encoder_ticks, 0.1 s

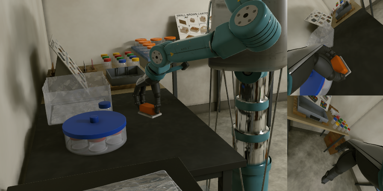R joints -22 44 23 112 49 -59 0, 356 -466 942, 0 0 -100, 100 0 0, 96, tips 15 -12 123, 21 106 124, 4 106 125. L joints -50 40 20 126 47 -40 -9, 238 371 890, 0 0 -100, -96 28 0, 63, tips 15 -7 124, 24 -85 126, 6 -84 125. Torso joints 424. Base. Camera -342 1220 1262, 55 -78 -31, -83 -56 -6
1793,2552,2313,3323,2604,1374,2048,96,15,-12,123,21,106,124,4,106,125,1477,2506,2277,3486,2578,1592,1941,63,15,-7,124,24,-85,126,6,-84,125,424,0,0,2048

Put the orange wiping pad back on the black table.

1793,2552,2312,3322,2603,1374,2048,96,15,-12,123,21,106,124,4,106,125,1463,2470,2238,3467,2546,1633,1916,48,16,-28,123,23,-75,125,6,-74,123,424,0,0,2048
